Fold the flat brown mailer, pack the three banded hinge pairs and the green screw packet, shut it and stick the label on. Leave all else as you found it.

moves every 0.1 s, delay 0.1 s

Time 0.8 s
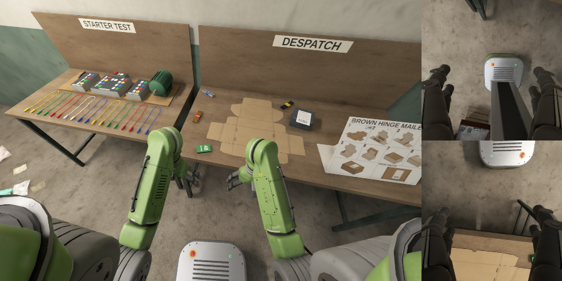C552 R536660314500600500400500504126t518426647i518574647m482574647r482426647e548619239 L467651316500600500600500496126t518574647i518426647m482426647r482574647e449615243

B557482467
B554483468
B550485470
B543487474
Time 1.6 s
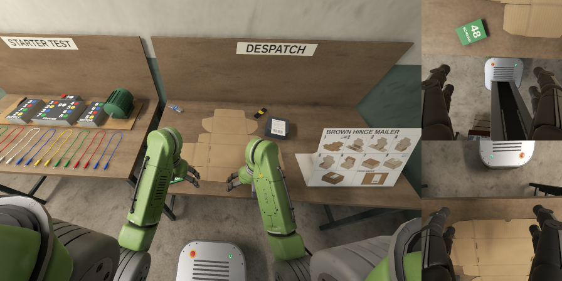C552 R535661313500600500400500504126t518426647i518574647m482574647r482426647e548618238 L467651315500600499600500496126t518574647i518426647m482426647r482574647e449614243

hold
hold
hold
hold
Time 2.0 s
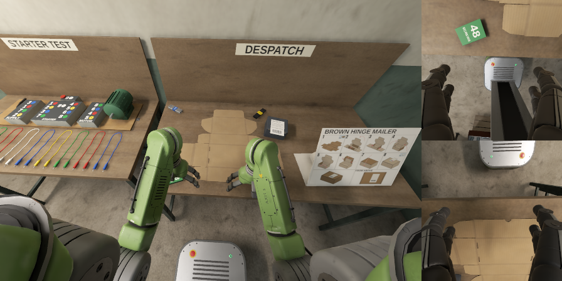C552 R536660314500600500400500504126t518426647i518574647m482574647r482426647e549619242 L467651316500600500600500496126t518574647i518426647m482426647r482574647e450614246

hold
hold
hold
hold
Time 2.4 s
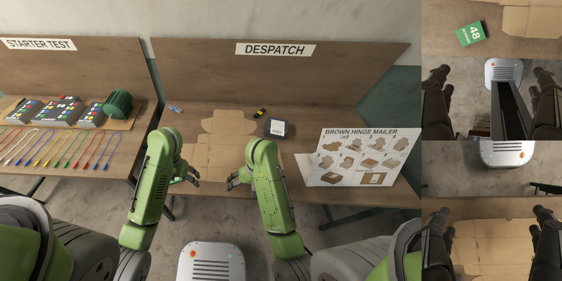C552 R535661314500600500400500504126t518426647i518574647m482574647r482426647e549619241 L467651316500600499600500496126t518574647i518426647m482426647r482574647e450614245

R502499501501499499500 L497500500501500501500
R505500505502497497500 L493500505502500503500
R511501511503495494500e500500501 L488501510503500506500e501507506
R516501516505494491500e499502506 L483501515505500509500e501505505
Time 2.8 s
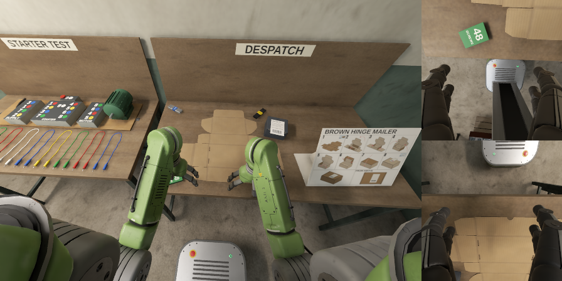C552 R537660316503600502400503502126t518426647i518574647m482574647r482426647e549619242 L465651318497600501600503496126t518574647i518426647m482426647r482574647e450615246

R523499523507491488500 L476500521507500512500
R528496529508489485500 L470498527509500515500
R535493535509487481500 L464495532510500518500
R541488541510484477500 L459490538513500521500
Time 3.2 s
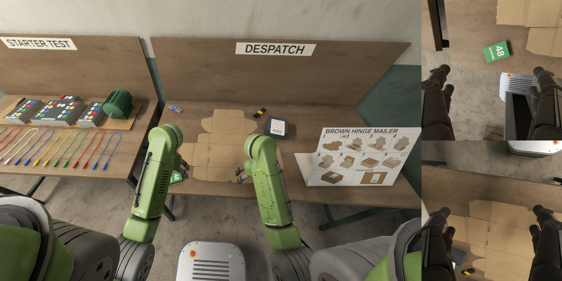C552 R546659325517598511402518491126t518426647i518574647m482574647r482426647e548619245 L455651326482598510598519497126t518574647i518426647m482426647r482574647e451616250

R545480547510482473500 L455482545515501524500
R546474550509481470500 L455476547517502526500
R540471544507483472500 L464474542515503523500
R531472535505486476500 L473474534513504519500
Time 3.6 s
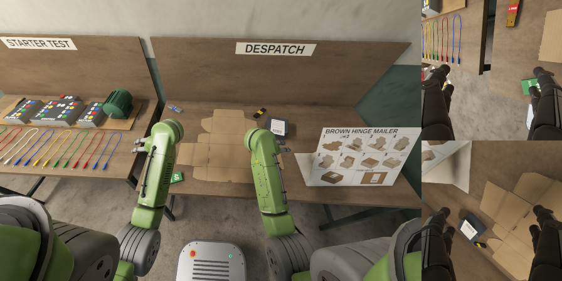C552 R568650348549580533424559471126t518426647i518574647m482574647r482426647e547621253 L434643347448580530584553503126t518574647i518426647m482426647r482574647e452620257

R526473530505488479500 L478474529512504517500
R525472529505489479500 L479473529512503516500
R523470528503489478500e500497509 L483471529511504516500
R519468528502489477500 L486469529511505516500
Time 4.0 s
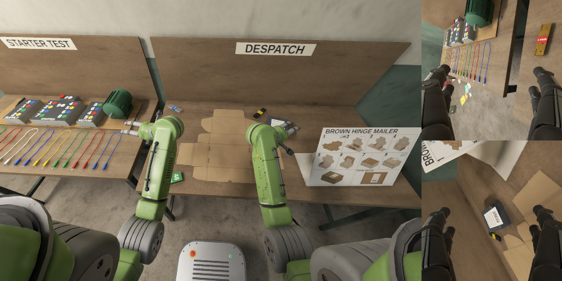C552 R580638362564560547452580464126t518426647i518574647m482574647r482426647e547622258 L424631361433560544570571510126t518574647i518426647m482426647r482574647e453623262

R518467528501489477500 L488468530511506517500
R518467527501489477500 L489468529511506516500
R515465526500489476500e501500505 L493467528511507516500e501508512
R511465524500490476500 L497466526510508516500
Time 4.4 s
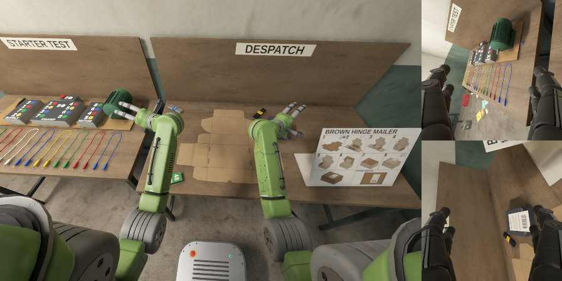C552 R588624374572537559487590459126t518426647i518574647m482574647r482426647e547621263 L418618374426536557553583516126t518574647i518426647m482426647r482574647e454624267

R510465523499491476500 L500466526510508515500
R509462525499490474500 L501464528510509516500
R506453531497488466500 L508456535511513521500
R502444537494486457500 L518447542513518526500
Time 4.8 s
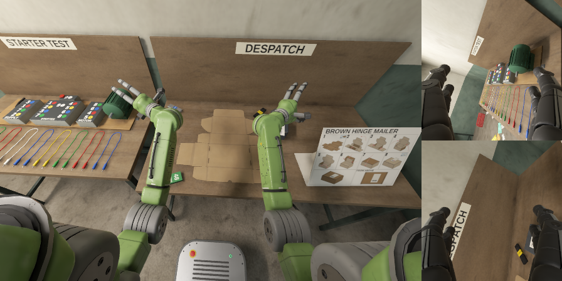C552 R591609384573515567521588458126t518426647i518574647m482574647r482426647e548620267 L418604385427513567537590522126t518574647i518426647m482426647r482574647e454625272

R495444539492485452500 L529448543512521527500
R489450537491486450500 L537453541510523527500
R483459533490486449500 L545462536507525527500
R479469530488487450500 L550473531504526527500
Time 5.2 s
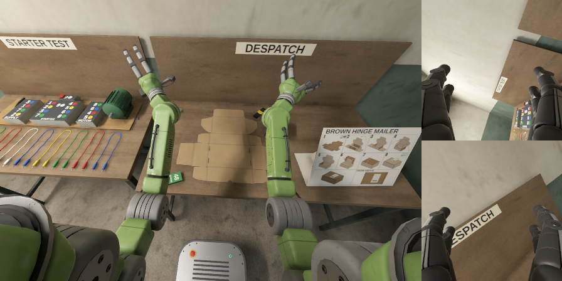C552 R588584403551476582582541461126t518426647i518574647m482574647r482426647e551617275 L432579406455474586506595532126t518574647i518426647m482426647r482574647e454624279

R477481525488488452500 L551486525500525525500
R476490521488489455500 L550495521498524523500
R477502517488489459500 L547504515496523521500
R479509513489490462500 L542512509494521519500
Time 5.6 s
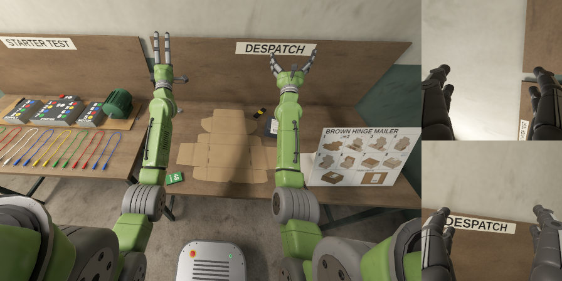C552 R577577414516468593593472474126t518426647i518574647m482574647r482426647e555613280 L454574417497466594484593533126t518574647i518426647m482426647r482574647e452617283

R481515510489490463500e506501505 L539517505492520518500e496455502
R481524507487488460500 L541528502489521520500
R481536504484486456500 L543541498485523523500e497473508
R484549498482485453500e507497505 L539554491481523524500e497488508
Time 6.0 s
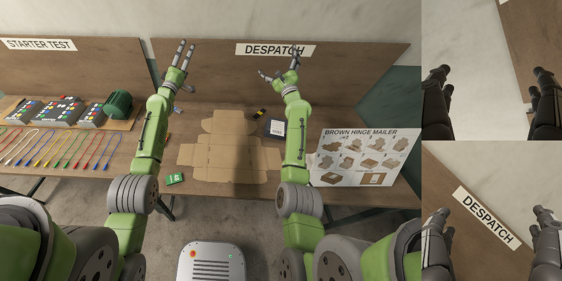C552 R568587419487485598563423497126t518426647i518574647m482574647r482426647e558613283 L473586420533483593466590528126t518574647i518426647m482426647r482574647e451600284

R488554491482483453500 L531559484478522525500e498499509
R493559482481481455500 L522565476476520525500
R497562475480479456500e506480502 L514567470475518526500e500511508
R502564466479477457500 L505567463474516527500e501515507
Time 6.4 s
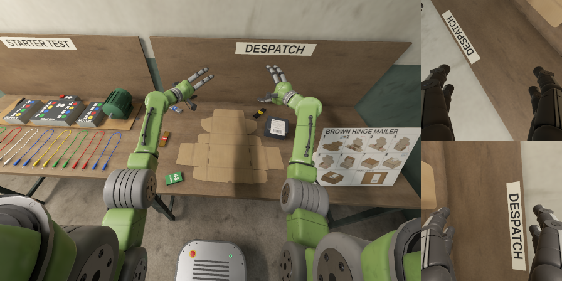C552 R563612414466527590498404528126t518426647i518574647m482574647r482426647e562612285 L486611412558527577442580515126t518574647i518426647m482426647r482574647e450597286

R506564458477475459500 L495567457473514528500e502510506
R513560452476475461500 L486561453473513529500e503502505
R518552449476474464500 L479554452474511529500e504501505
R522544448476475468500e501496504 L473544454476509528500e504497504
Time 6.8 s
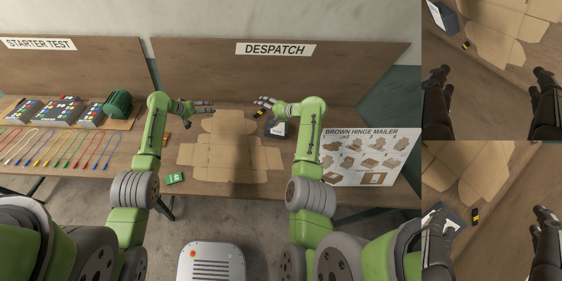C552 R568640395469573561434437541126t518426647i518574647m482574647r482426647e563607284 L483640393549573547416555503126t518574647i518426647m482426647r482574647e451602287

R524534450477477472500e499495504 L469536457478507527500e505498504
R525524454478479475500e499496504 L468524462482506525500e505498504
R523517458480481479500e499499505 L469517467484505523500e505497504
R521510464482484483500 L472510472487504520500e505497504
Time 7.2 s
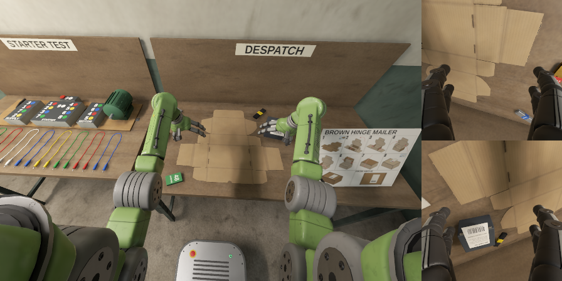C552 R577654376485594530407476529126t518426647i518574647m482574647r482426647e563606284 L471654377524595522403525501126t518574647i518426647m482426647r482574647e452603287

R519506469485486486500 L475505477489503518500e504501504
R515502476487489489500 L480503481491502515500e504502503
R512501481490492491500 L484500486493502512500
R508498487493495494500 L488499491496501508500
